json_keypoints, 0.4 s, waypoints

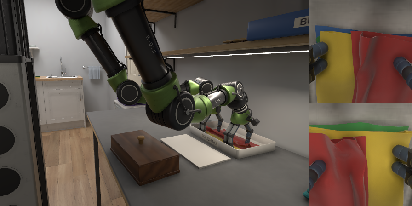R 662 -71 824, -1 0 -100, -100 4 1, 84, tips 0 -53 145, 12 47 146, -12 48 146. L 668 100 825, -1 0 -100, 100 -2 -1, 83, tips 0 51 145, 12 -48 147, -12 -50 146. Base. Camera 6 -589 1147, 44 88 -20, 90 -45 1
{"right": {"points": [663.1, -70.8, 944.0, 713.7, -73.1, 823.5, 610.1, -68.7, 824.6], "thumb": [0.0, -53.3, 145.1], "index": [11.5, 47.5, 146.5], "middle": [-11.5, 47.5, 146.4]}, "left": {"points": [669.6, 100.1, 944.9, 719.7, 99.5, 824.3, 616.5, 101.2, 825.6], "thumb": [0.0, 51.4, 145.2], "index": [11.5, -47.9, 146.6], "middle": [-11.5, -49.9, 146.3]}, "base": [0.0, 0.0, 0.000]}

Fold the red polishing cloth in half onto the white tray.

{"right": {"points": [666.0, -70.8, 943.1, 716.2, -73.1, 822.3, 612.1, -68.7, 823.9], "thumb": [0.0, -51.3, 145.9], "index": [11.5, 49.2, 146.5], "middle": [-11.5, 49.6, 146.4]}, "left": {"points": [672.0, 100.2, 943.9, 720.1, 99.6, 823.2, 620.4, 101.2, 824.7], "thumb": [0.0, 48.9, 145.2], "index": [11.5, -48.7, 146.8], "middle": [-11.5, -48.5, 146.4]}, "base": [0.1, 0.0, 0.000]}
